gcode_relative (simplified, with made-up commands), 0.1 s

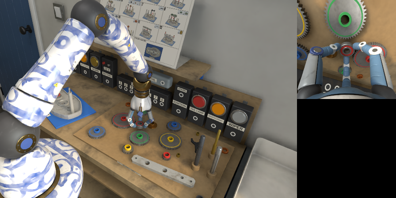R 545 -39 38, 0 0 -100, -3 100 0, 36, tips 0 -25 146, 23 13 146, -23 13 146. Base. Camera -122 -467 685, 72 43 -55, 54 -84 7

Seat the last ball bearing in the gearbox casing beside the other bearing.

G91 G1 X-8.1 Y15.0 Z9.5 A0.0 B0.0 C-2.3 S21.6
